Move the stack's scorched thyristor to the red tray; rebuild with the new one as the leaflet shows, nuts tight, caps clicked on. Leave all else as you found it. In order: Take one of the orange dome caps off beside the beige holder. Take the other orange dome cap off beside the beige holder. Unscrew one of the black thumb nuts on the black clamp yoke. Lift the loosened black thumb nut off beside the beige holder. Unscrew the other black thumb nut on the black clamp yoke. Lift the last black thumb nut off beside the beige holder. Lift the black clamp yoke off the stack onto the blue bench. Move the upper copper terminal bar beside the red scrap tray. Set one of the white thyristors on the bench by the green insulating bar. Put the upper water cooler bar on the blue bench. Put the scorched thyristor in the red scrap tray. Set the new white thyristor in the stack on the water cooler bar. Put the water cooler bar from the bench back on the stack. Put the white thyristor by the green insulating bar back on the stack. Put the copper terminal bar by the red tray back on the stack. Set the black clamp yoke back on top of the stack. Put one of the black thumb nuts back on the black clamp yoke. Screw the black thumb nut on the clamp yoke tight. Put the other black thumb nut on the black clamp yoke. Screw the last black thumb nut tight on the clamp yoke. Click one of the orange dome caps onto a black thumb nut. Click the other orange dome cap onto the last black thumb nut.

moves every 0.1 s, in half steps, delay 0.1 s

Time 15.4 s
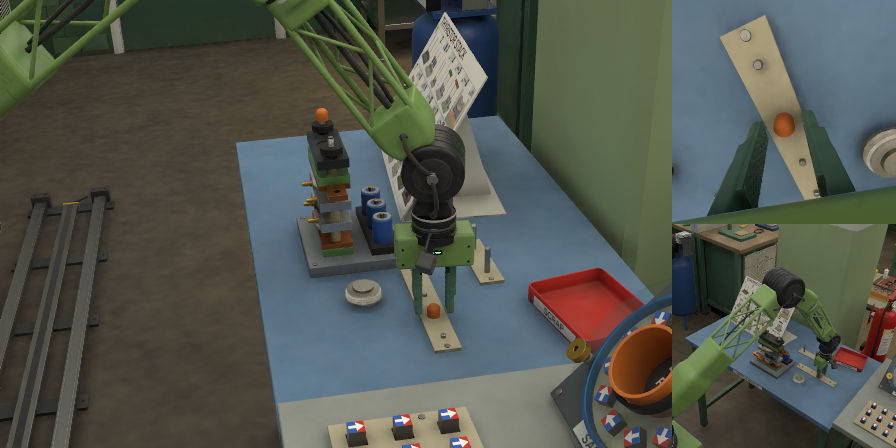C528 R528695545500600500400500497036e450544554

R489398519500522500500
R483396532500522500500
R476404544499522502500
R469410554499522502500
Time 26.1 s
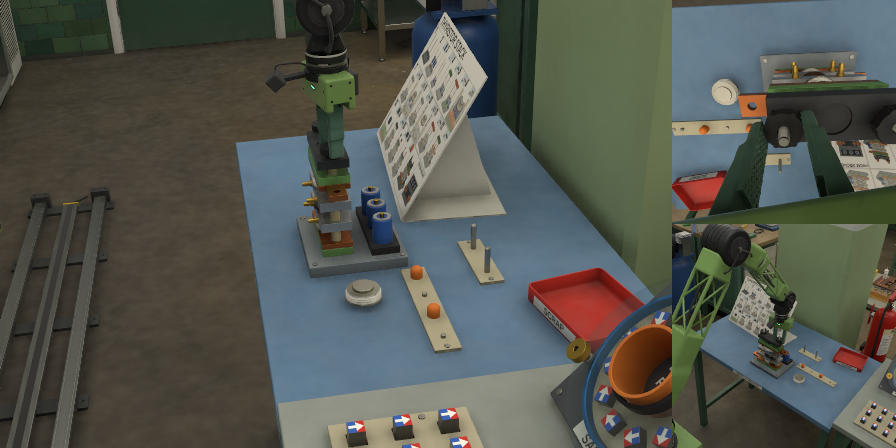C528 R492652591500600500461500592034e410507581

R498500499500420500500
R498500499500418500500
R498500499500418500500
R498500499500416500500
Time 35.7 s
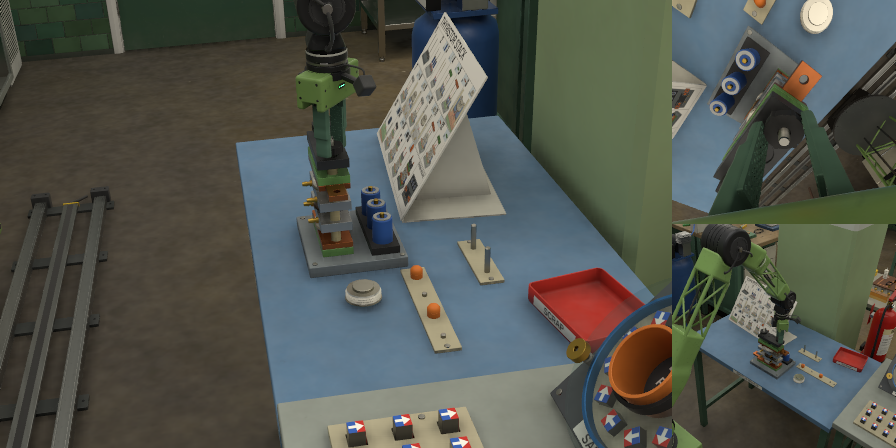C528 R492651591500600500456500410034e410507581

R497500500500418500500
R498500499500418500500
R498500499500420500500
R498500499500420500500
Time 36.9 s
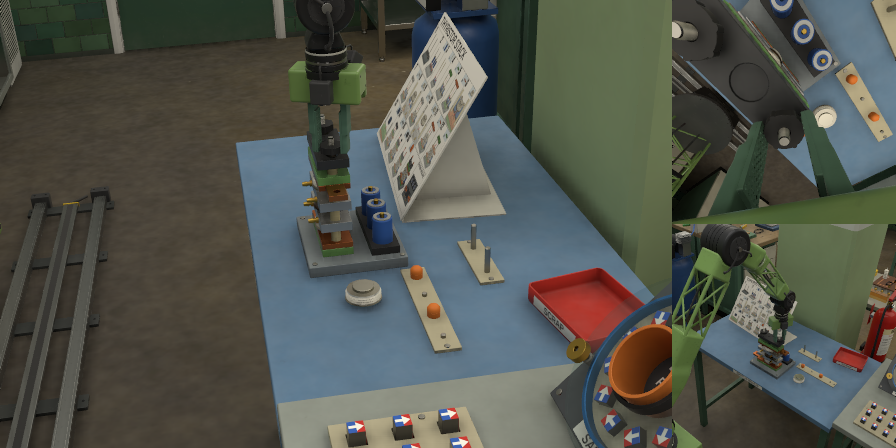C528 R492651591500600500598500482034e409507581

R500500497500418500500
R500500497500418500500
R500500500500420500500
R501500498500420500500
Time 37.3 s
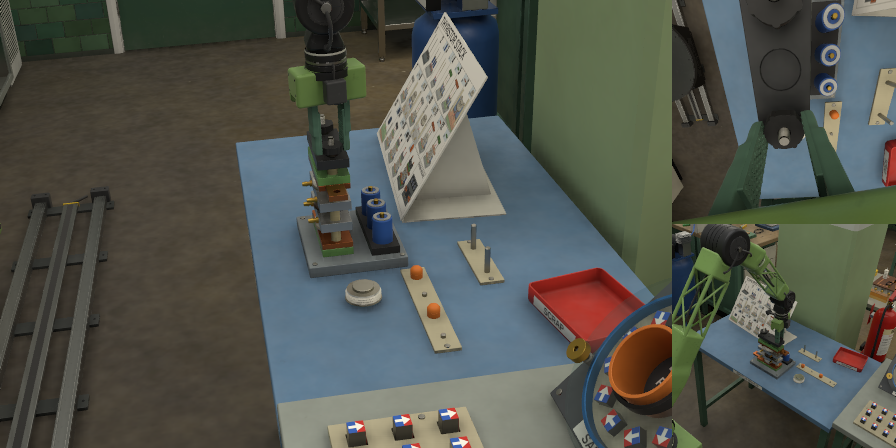C528 R491651591500600500591500542034e409507581

R501500498500418500500
R501500498500418500500
R501500498500420500500
R501500498500420500500
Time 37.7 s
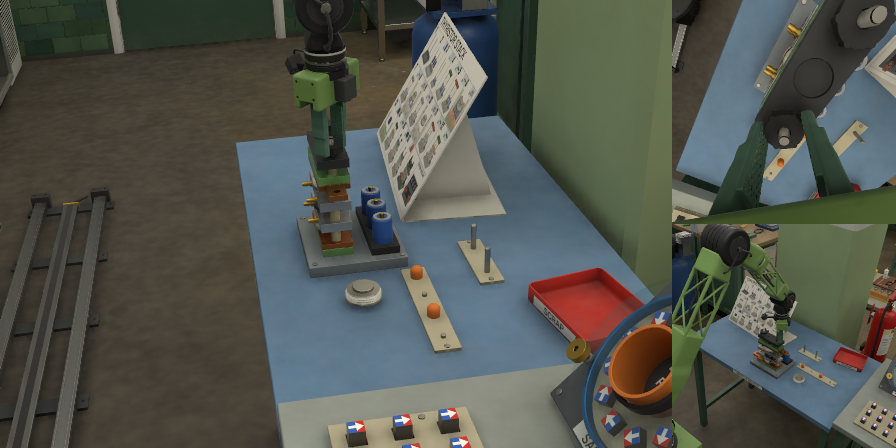C528 R491651591500600500550500586034e409507581

R501500498500434500500
R501500498500466500500
hold
hold
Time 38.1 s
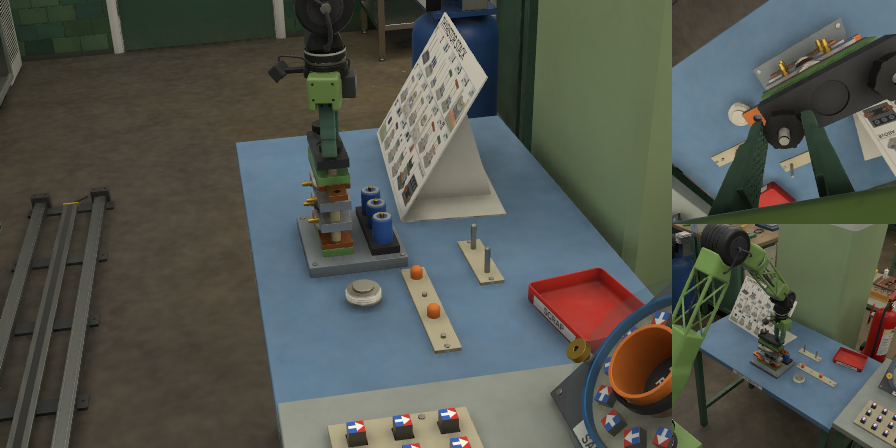C528 R491651591500600500508500600034e409507581

R500500500500508500510
R500500500500520500500
R500500500500546500500
R500500500500570500500
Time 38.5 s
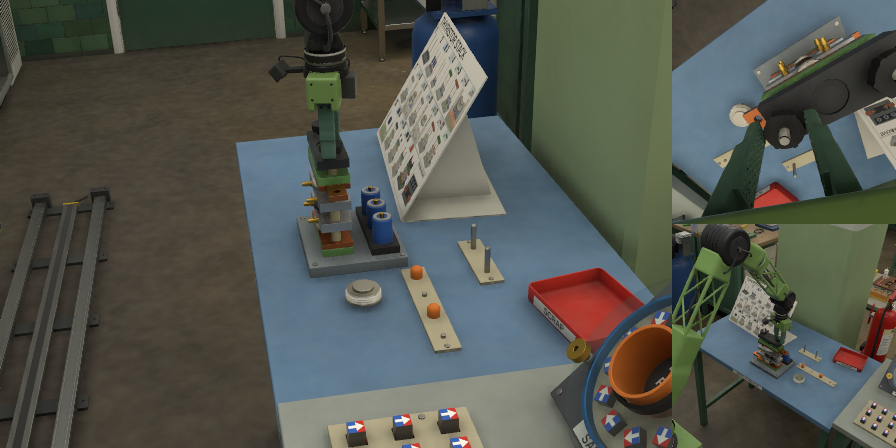C528 R491651591500600500518500598045e409507581

R500500500500580500500
R500500500500580500500
R500500500500580500500
R500500500500582500500
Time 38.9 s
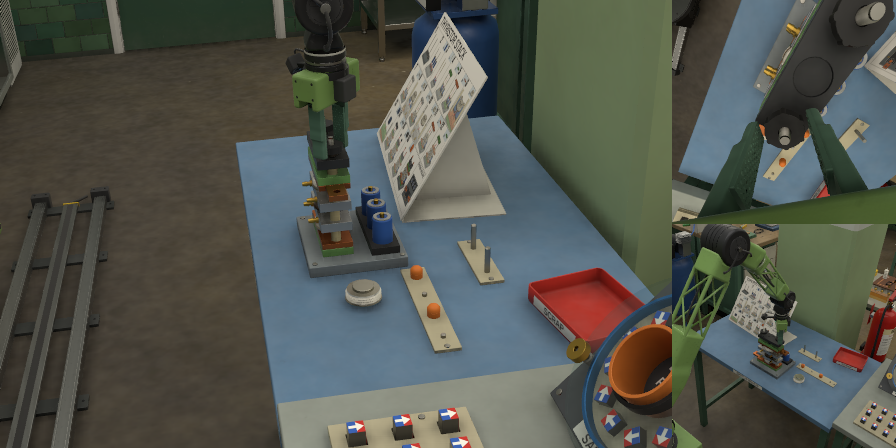C528 R491651591501600500564500577045e409507581

R500500500500582500500
R500500500500580500500
R500500500500580500500
R500500500500580500500
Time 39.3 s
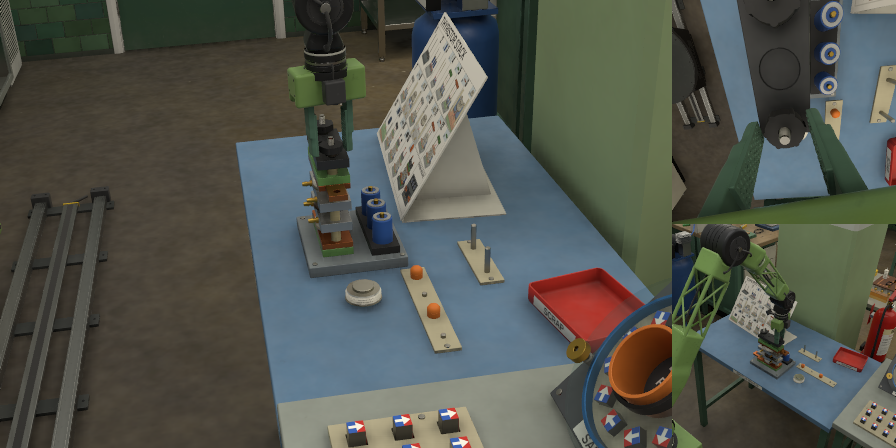C528 R491651591501600500597500525045e409507581

R500500500500582500500
R500500500500582500500
R500500500500580500500
R500500500500580500500
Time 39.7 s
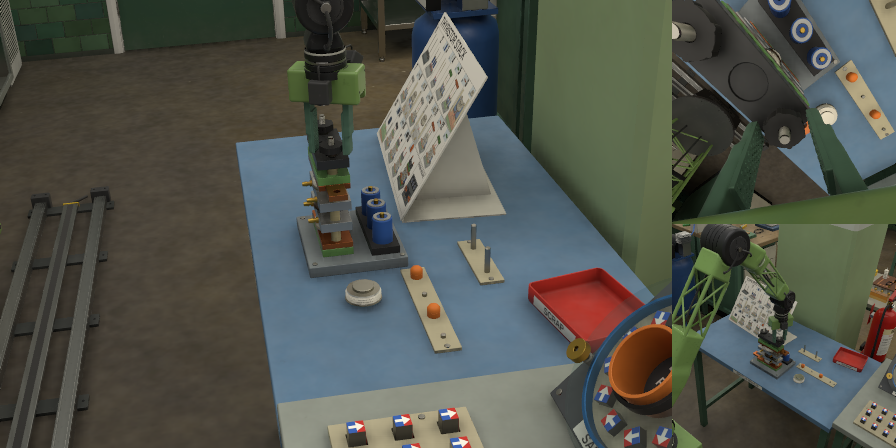C528 R491651591500600500591499458045e409507581

R500500500500580500500
R500500500500580500500
R500500500500582500500
R500500500500582500500
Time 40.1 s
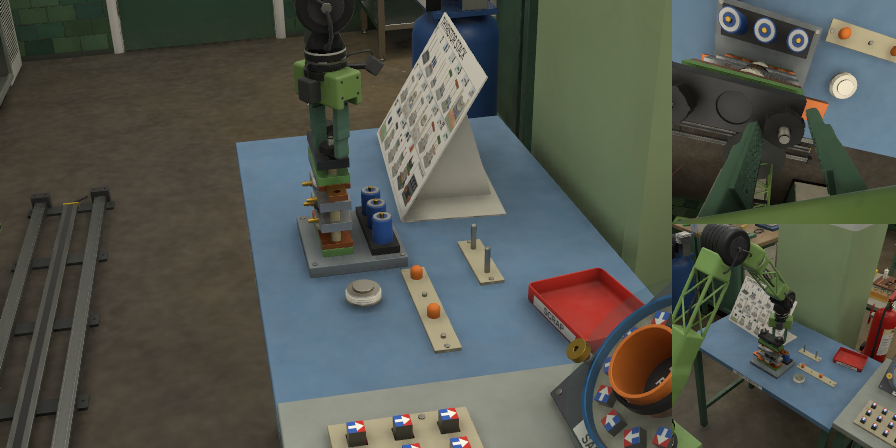C528 R491651591500600499557499418045e409507581

R500500500502580501500
R500500500502580501500
R500500500500580500500
R500500500500580500500
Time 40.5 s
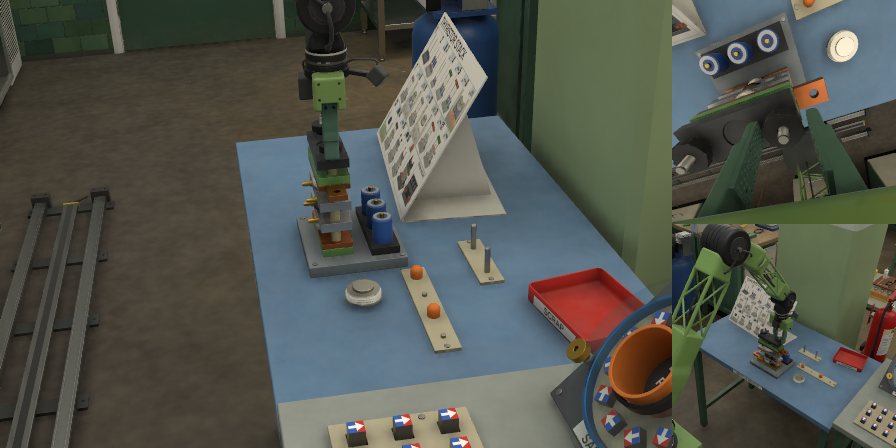C528 R491651591499600500499500400045e410507581

R500500500500582500500
R500500500500582500500
R500500500500580500500
R500500500500580500500
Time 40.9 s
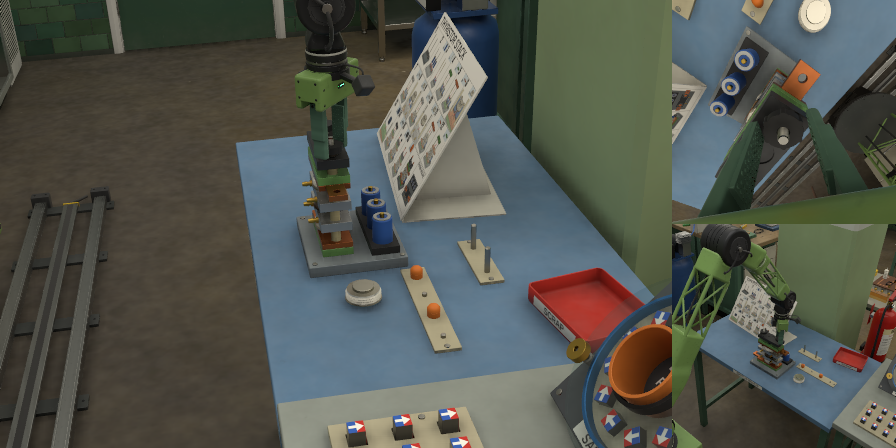C528 R491651591500600500441500419045e409507581

R500500500500580500500
R500500500500582500500
R500500500500582500500
R500500500500580500500
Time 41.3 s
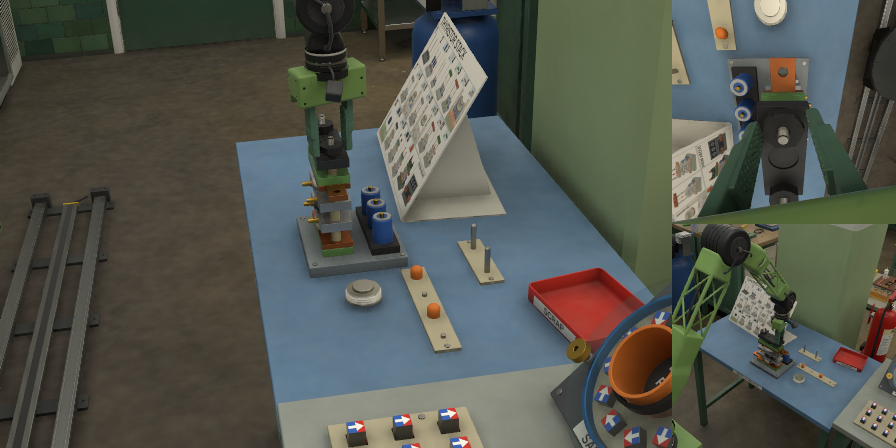C528 R491651591500600501405500467045e409507581

R500500500500580500500
R500500500500580500500
R500500500500580500500
R500500500500572500500
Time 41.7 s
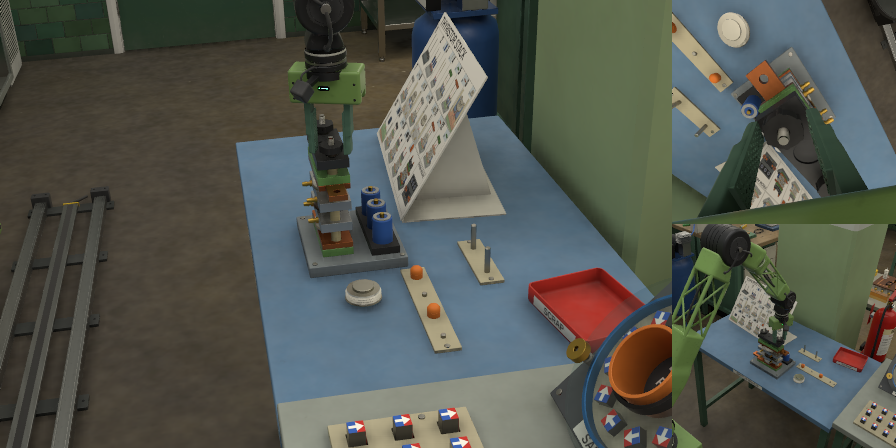C528 R491651591500600501404500528045e409507580

R500500500500540500500
R500500500500512500500
hold
hold
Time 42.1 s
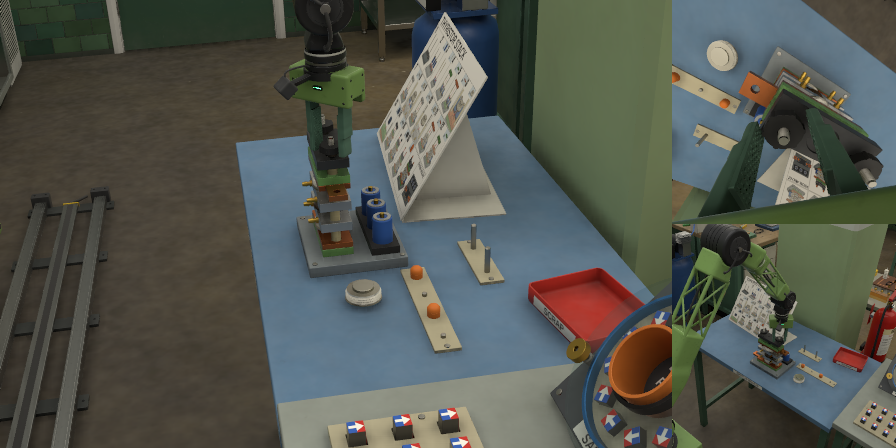C528 R491651591500600501418500558045e409507580

R500500500500492500460
R500500500500480500460
R500500500500454500460
R500500500500432500464
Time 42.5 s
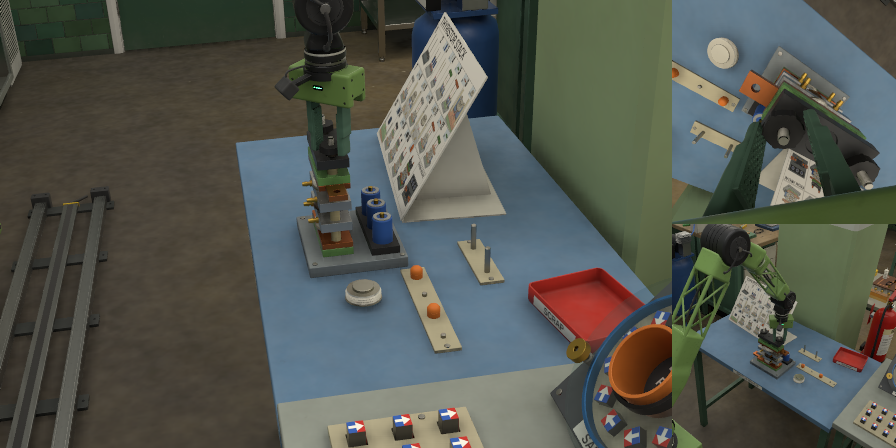C528 R491651591500600501412500548035e409507580

R500500500500422500500
R500500500500418500500
R500500500500418500500
R499500502500420500500
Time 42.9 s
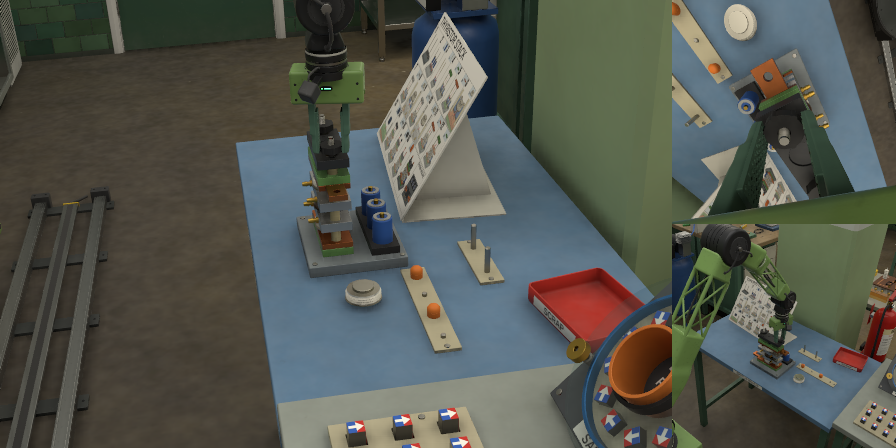C528 R492651591500600501400500491035e410507580

R499500502500420500500
R499500502500418500500
R500500500500418500500
R499500502500420500500
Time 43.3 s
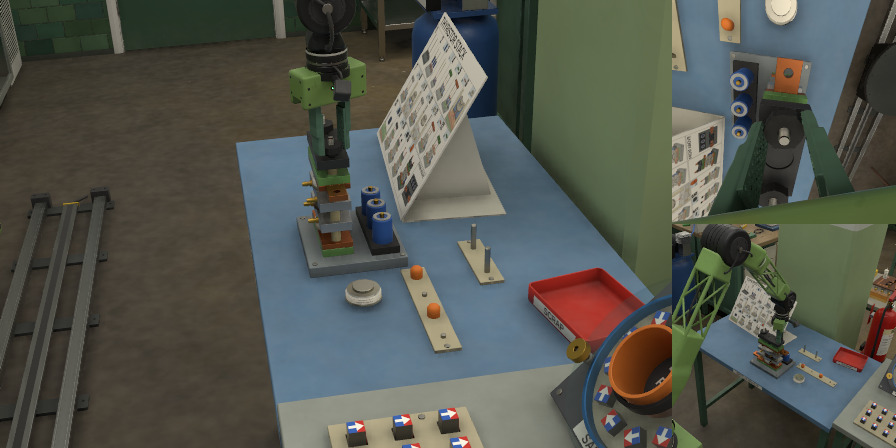C528 R492651591500600500419500441035e410507581

R497500500500420500500
R497500500500418500500
R497500500500418500500
R497500500500420500500
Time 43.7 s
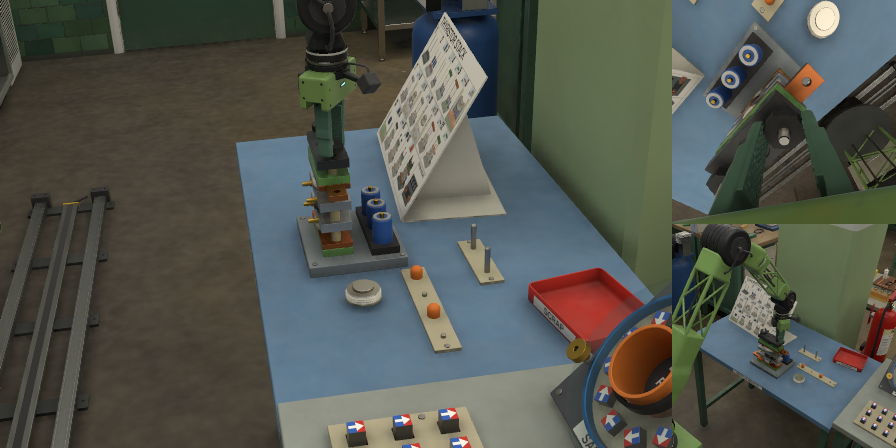C528 R492651591499600500468500405035e410507581

R497500500500420500500
R498500499500418500500
R498500499500418500500
R498500499500420500500
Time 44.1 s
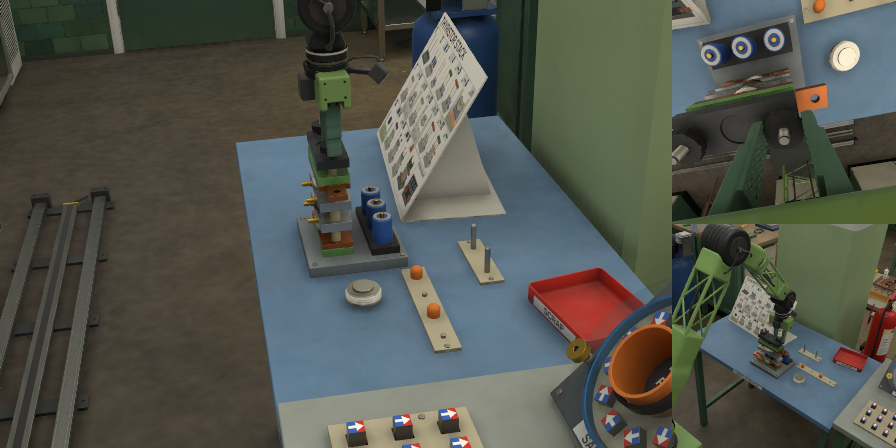C528 R492651591500600500528500404035e410507581

R498500499500420500500
R498500499500418500500
R498500499500418500500
R498500499500420500500
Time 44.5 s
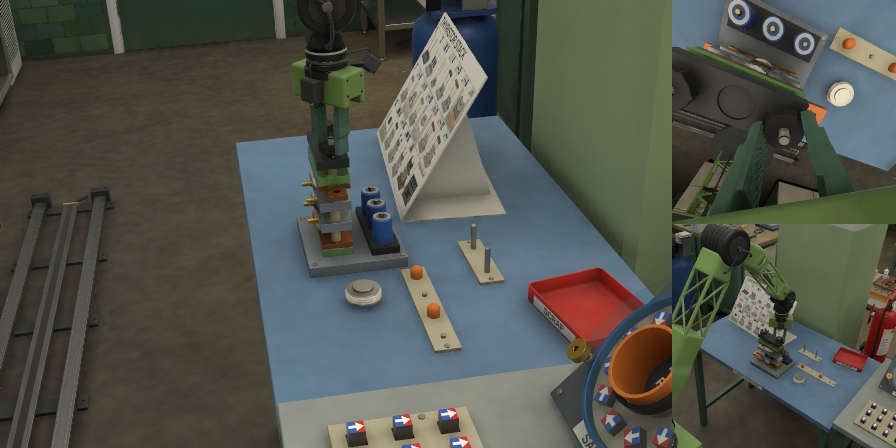C528 R492651591500600499578500438035e409507581

R498500499500420500500
R498500499500418500500
R498500499500418500500
R500500497500420500500
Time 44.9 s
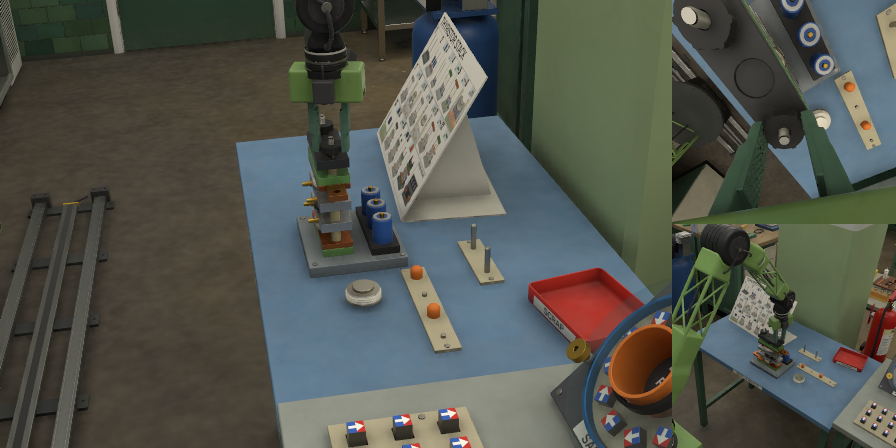C528 R492651591500600499600500494035e409507581

R500500497500420500500
R500500497500418500500
R501500498500418500500
R501500498500420500500
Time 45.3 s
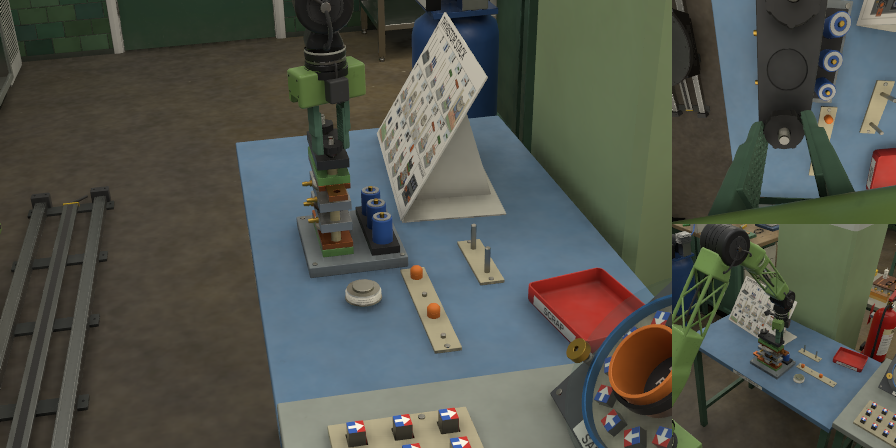C528 R491651591501600500585500552035e409507581

R501500498500420500500
R501500498500420500500
R501500498500418500500
R501500498500428500500
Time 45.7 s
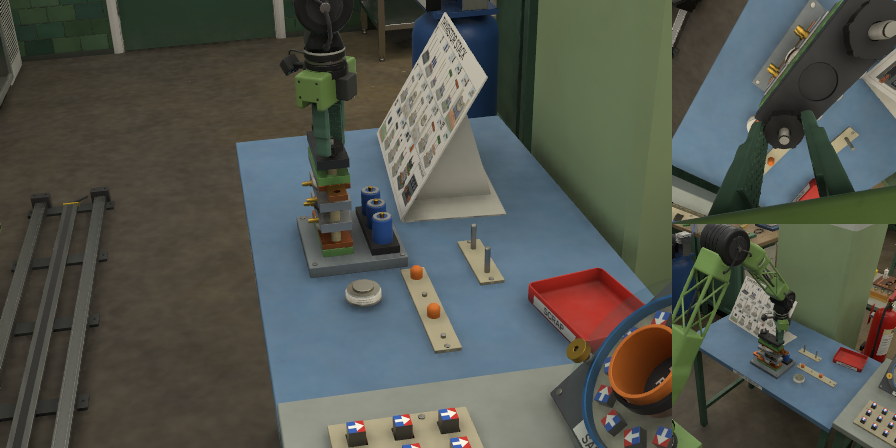C528 R491651591501600500540500592035e409507581

R501500498500460500500
hold
hold
R501500498500508500510
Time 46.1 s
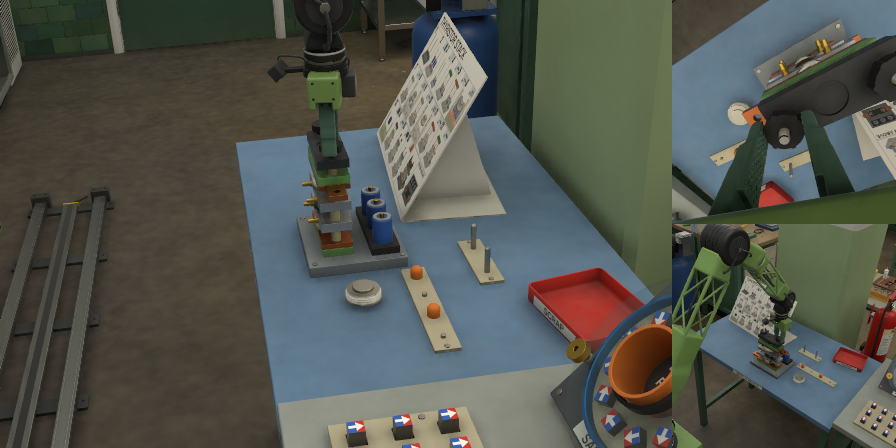C528 R491651591501600500507500600035e409507581

R500500500500520500509
R500500500500546500500
R501500498499570502500
R501500498499580502500
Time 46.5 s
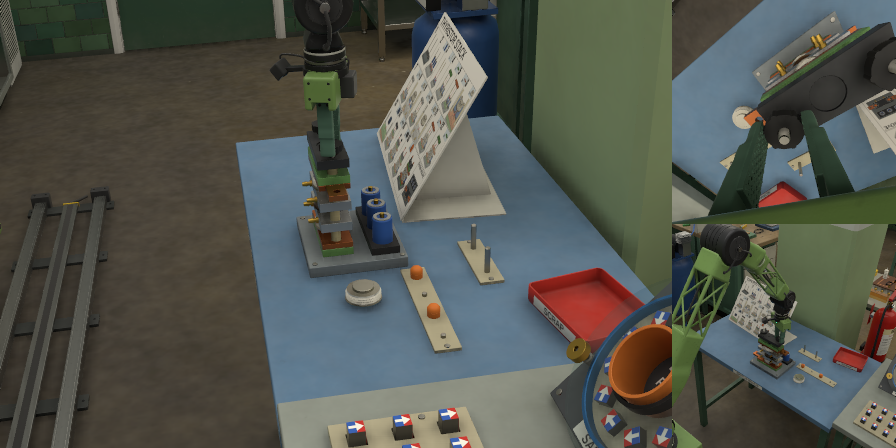C528 R491651591501600500524500597035e409507581

R500500500500582500500
R499500502500582500500
R500500500500580500500
R500500500500580500500
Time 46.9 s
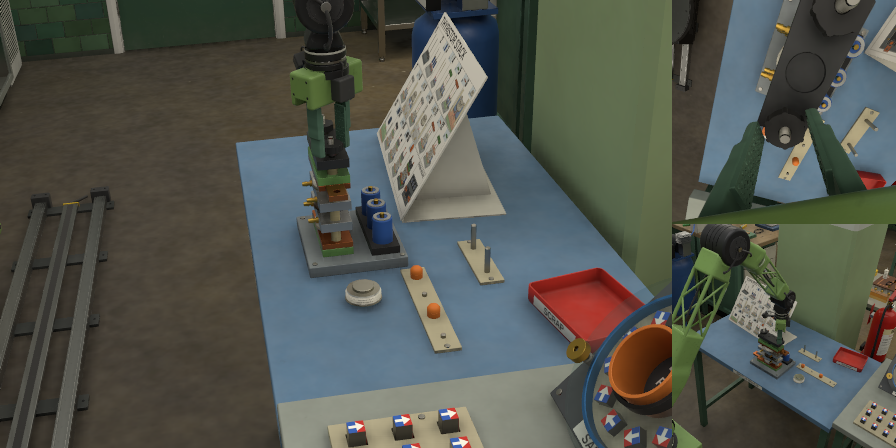C528 R491651591500600500580500560044e409507581

R500500500500582500500
R500500500500582500500
R500500500500580500500
R500498500500580500500
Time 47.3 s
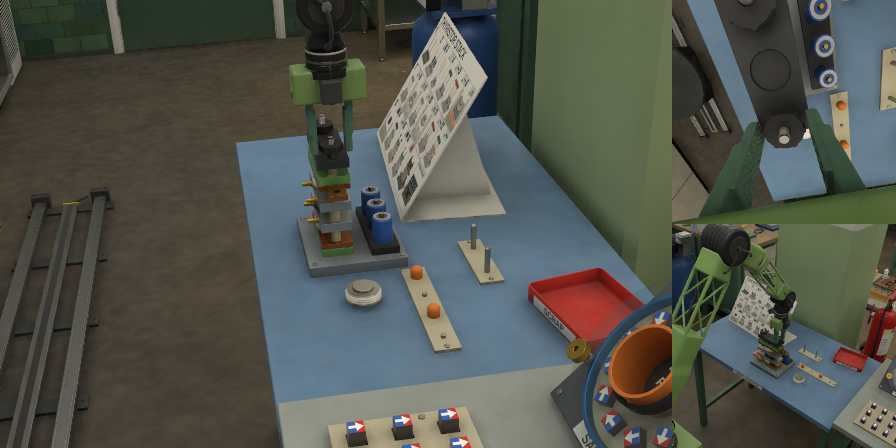C528 R491651591500600500600500510044e409507581

R500500500500580500500
R500502500500580500500
R500500500500582500500
R500500500500582500500
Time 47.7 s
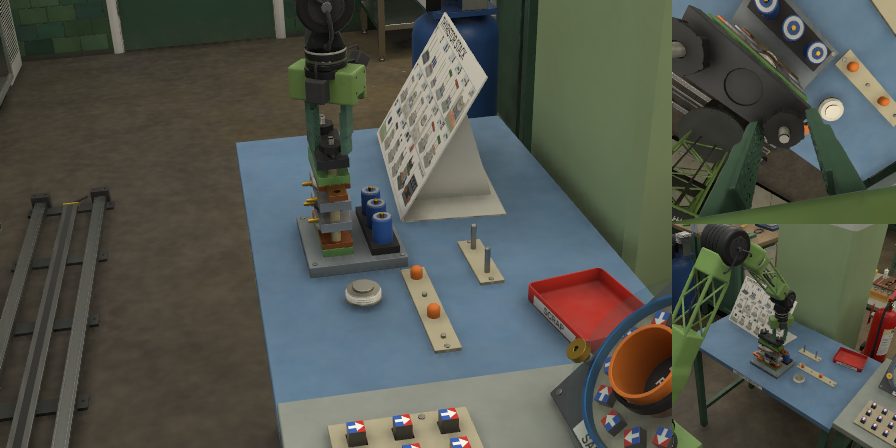C528 R491651591500600500583500445044e409507581

R500500500500580500500
R500500500500580500500
R500500500500580500500
R500500500500580500500
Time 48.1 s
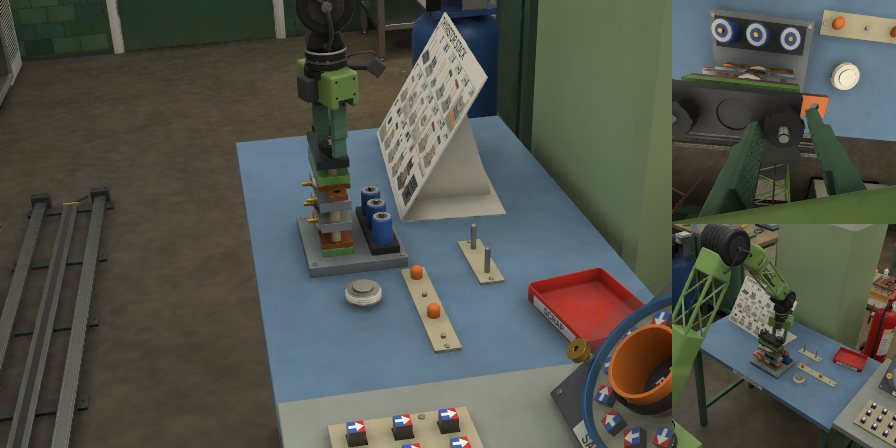C528 R491651591500600500543500410044e409507581

R500500500500582500500
R500500500500582500500
R500500500500580500500
R500500500500580500500
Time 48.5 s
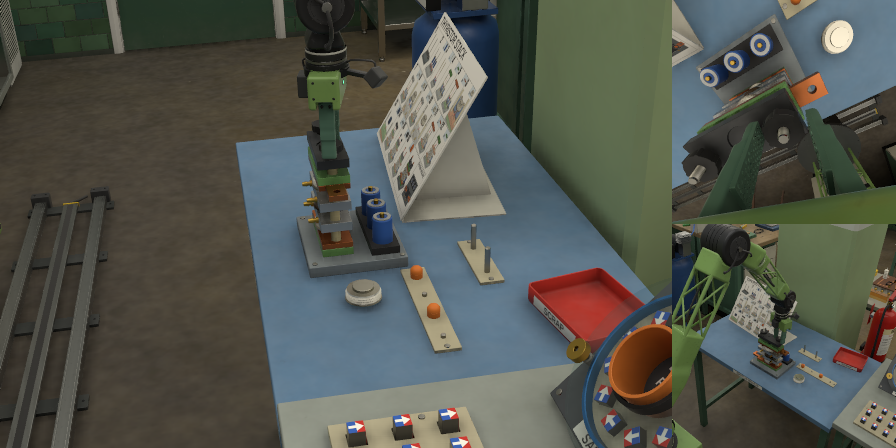C528 R491651591500600500476500403044e409507581

R500500500500580500500
R500500500500582500500
R500500500500582500500
R500500500500580500500
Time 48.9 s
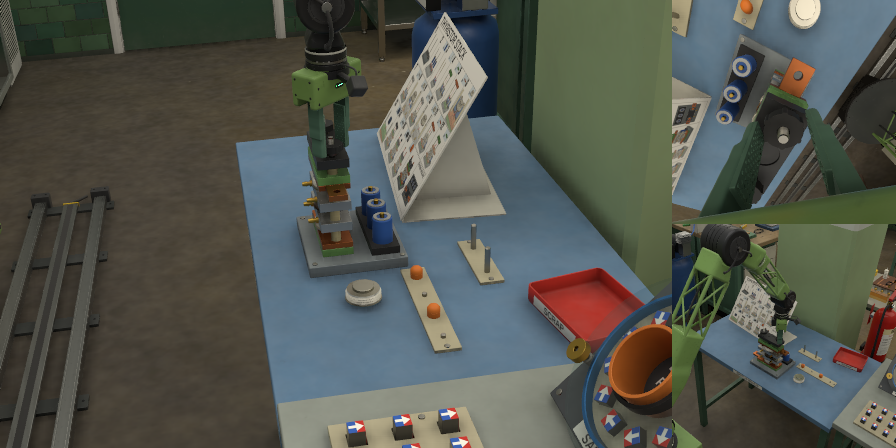C528 R491651591500600500430500429044e409507581

R500500500500580500500
R500500500500580500500
R500500500500580500500
R500500500500582500500
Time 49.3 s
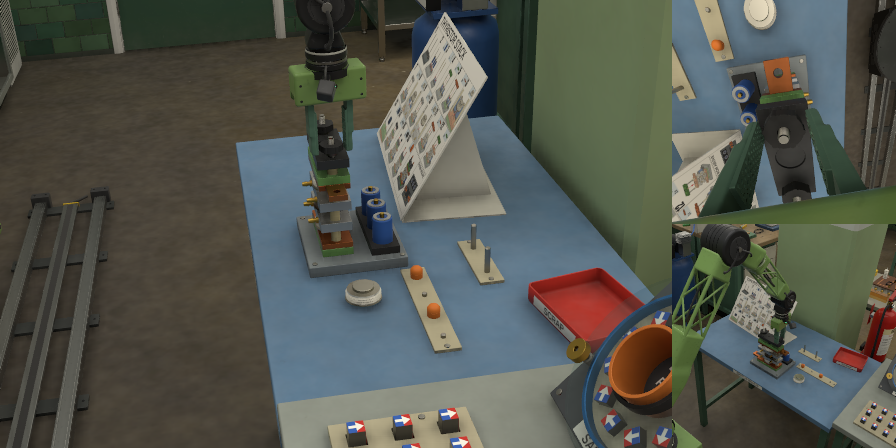C528 R491651591500600500402500482044e409507581

R500500500500582500500
R500500500500580500500
R500500500500570500500
R500500500500540500500
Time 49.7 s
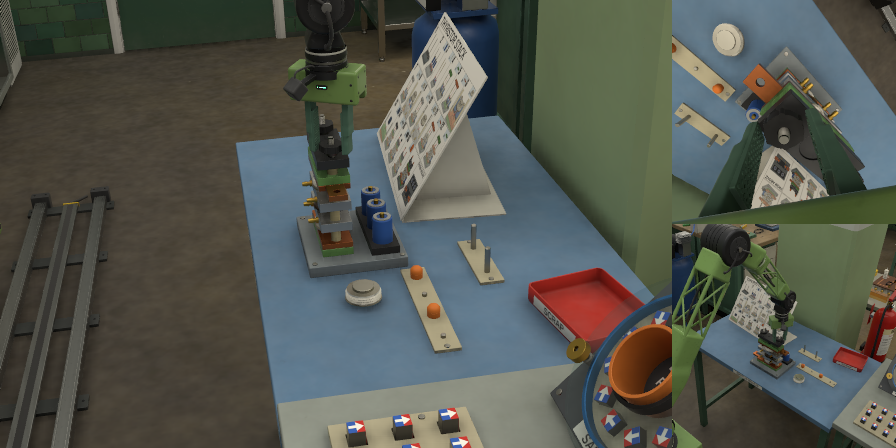C528 R491651591500600500409500542044e409507581

hold
hold
R500500500500492500460
R500500500500480500460
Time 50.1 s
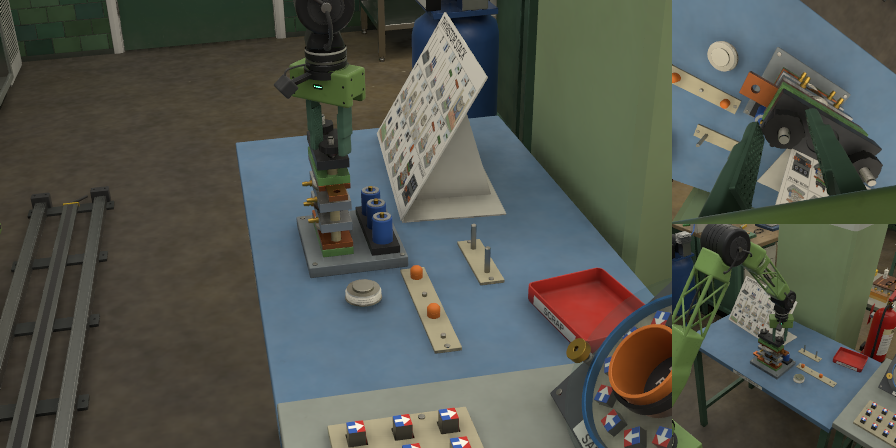C528 R491651591500600500418500557044e409507581

R500500500500456500460
R500500500500432500465
R500500500500420500500
R500500500500418500500
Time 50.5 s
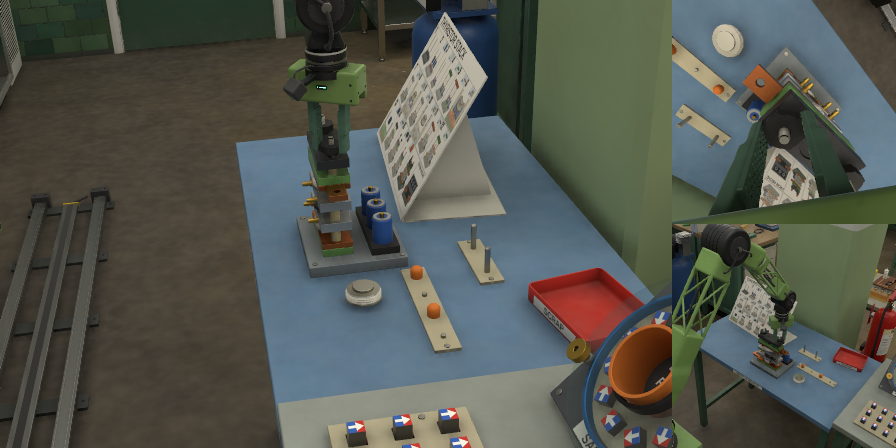C528 R491651591500600500404500529034e409507580

R500500500500420500500
R499500502500420500500
R499500502500418500500
R499500502500418500500
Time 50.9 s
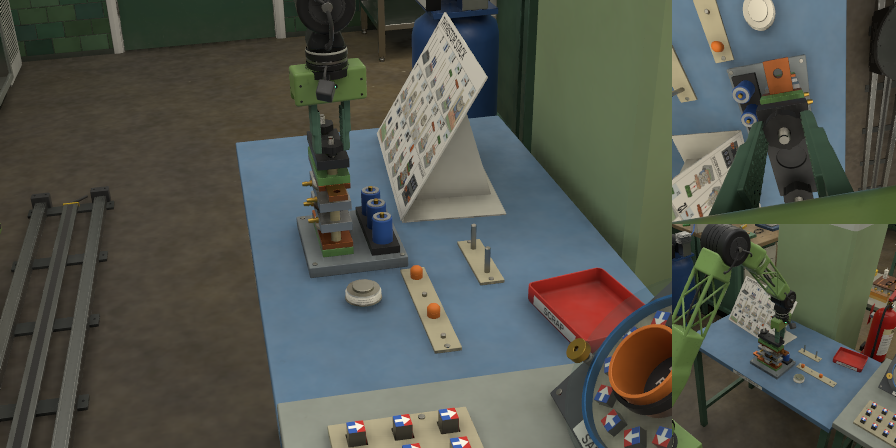C528 R492651591500600500408500461034e409507581

R499500502500420500500
R499500502500420500500
R497500500500418500500
R497500500502418501500
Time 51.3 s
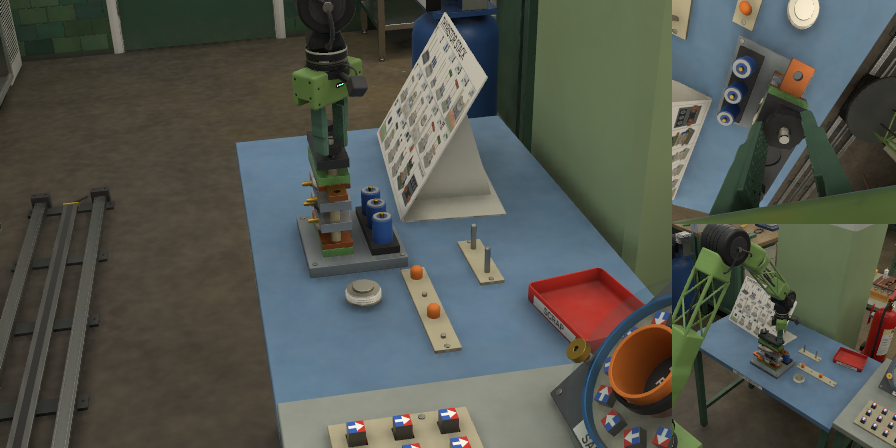C528 R492651591500600500440500420034e409507581

R497500500502420501500
R497500500500420500500
R497500500500418500500
R497500500502418501500
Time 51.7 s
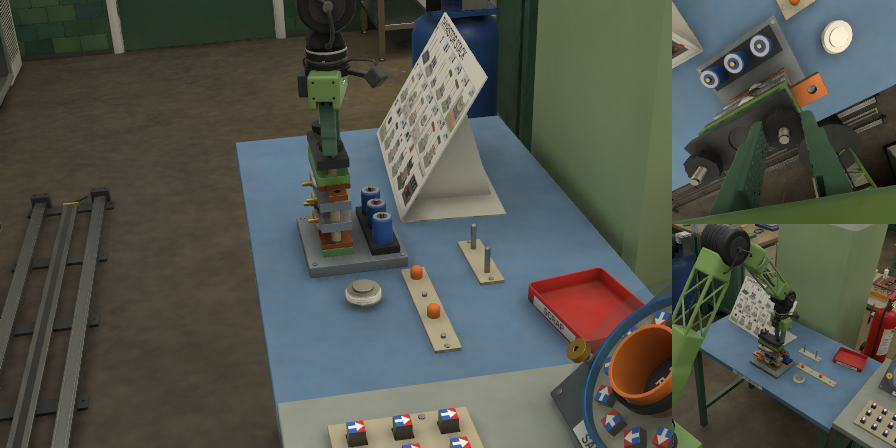C528 R492651591500600499505499400034e409507581

R498500499502420501500
R498500499500420500500
R498500499500418500500
R498500499502418501500
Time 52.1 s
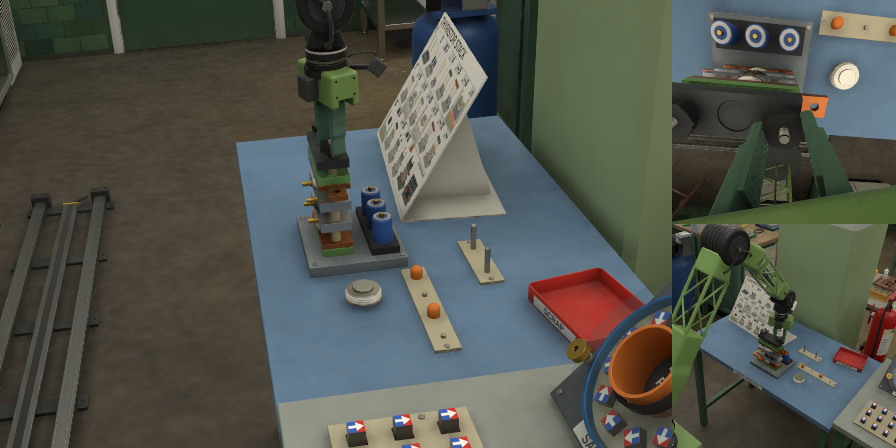C528 R492651591500600499562499421034e409507581

R498500499500420500500
R498500499499420502500
R498500499499418502500
R498500499500418500500
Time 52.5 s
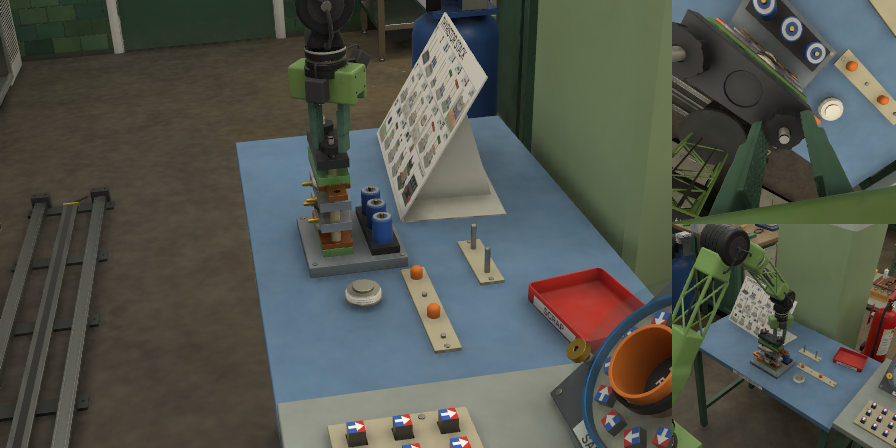C528 R492651591500600499593499464034e409507581

R500500497499420502500
R500500497499420502500
R500500497500418500500
R500500497500418500500
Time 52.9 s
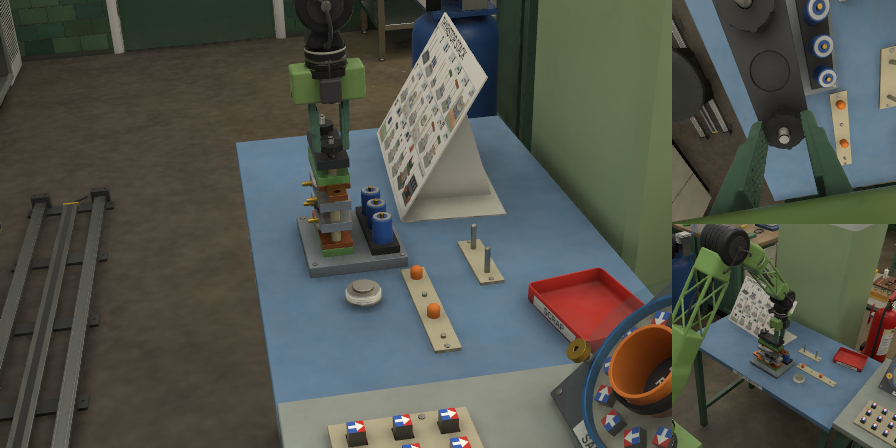C528 R491650591501600500595499531034e409507581

R501500498499420502500
R501500498499420502500
R501500498500418500500
R501500498499418502500
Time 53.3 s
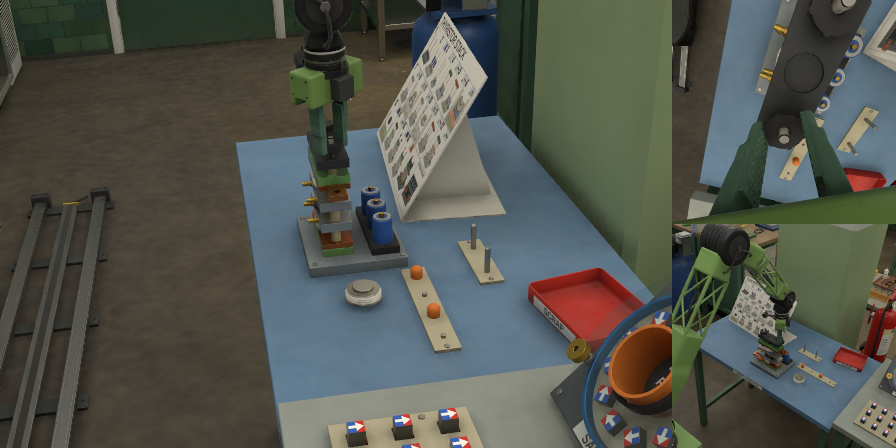C528 R491650591501600500566499575034e409507581

R501500498499420502500
R501500498500430500500
R501500498498460499500
hold
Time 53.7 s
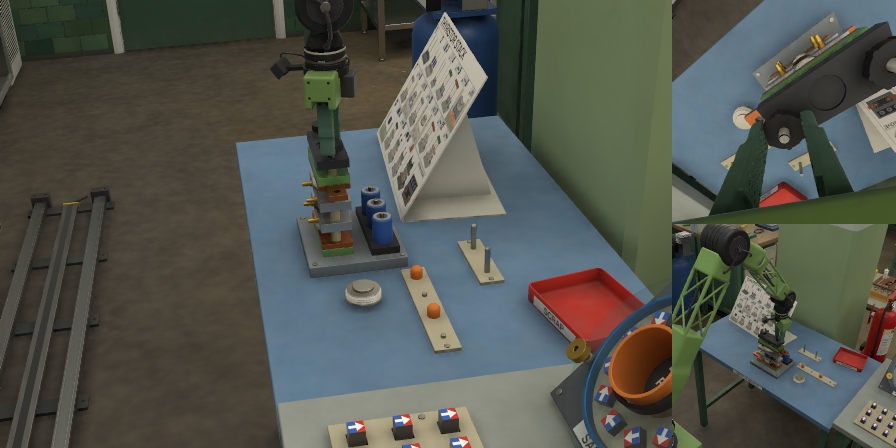C528 R491650591500600501513499599034e409507580

R501500498500498500500
hold
hold
R500500500500508500510
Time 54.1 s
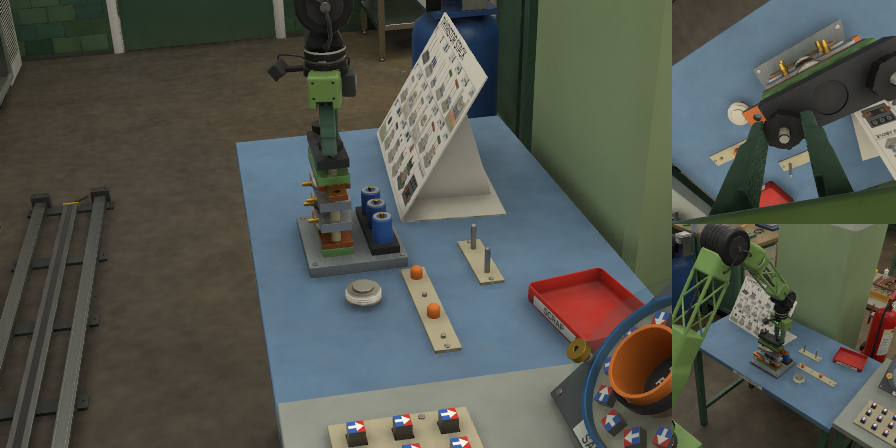C528 R491650591500600501507499600034e409507580

R500500500498520499500
R501500498497546500500
R500500500500570500500
R500500500500580500500
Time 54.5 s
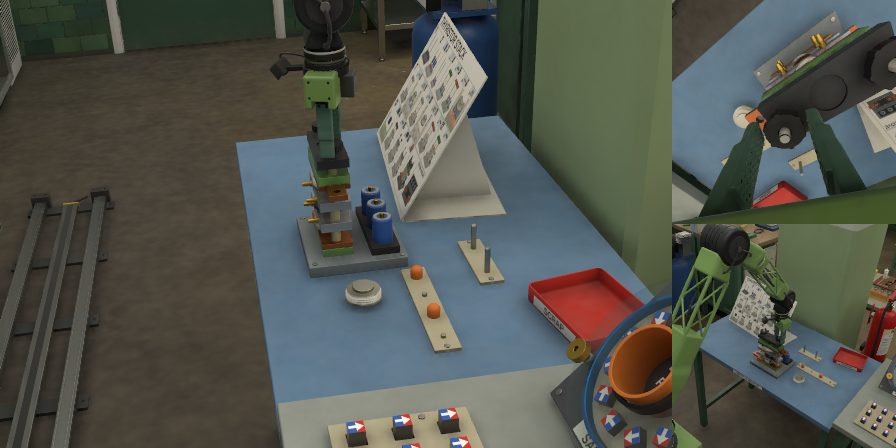C528 R492650591500600500532500595044e409507581

R500498500500580500500
R502500501500580500500
R500500500500580500500
R500500500500580500500
